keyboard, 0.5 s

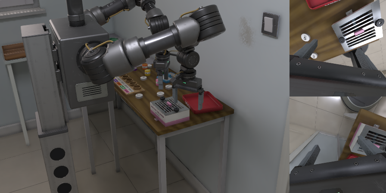R 151 667 1306, 0 100 0, -81 0 58, 110. L 59 660 1537, 0 100 2, -27 2 -96, 110. Base. Camera 1592, -2 43 90, 100 5 0

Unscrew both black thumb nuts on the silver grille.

L> a6 f6 s10 e7
